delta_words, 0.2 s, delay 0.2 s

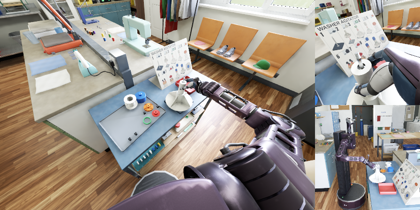R 163 449 516, -73 61 31, 39 0 92, 51, tips 13 7 105, 20 71 106, 6 70 106, -9 36 48, -18 35 43. Base. Head -22 51. Camera 1422, 0 78 62, 100 0 0

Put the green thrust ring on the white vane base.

R right 30 up 26 near 12 open 12t500494500i500505500m500506500r500498507l500498505 B500500500
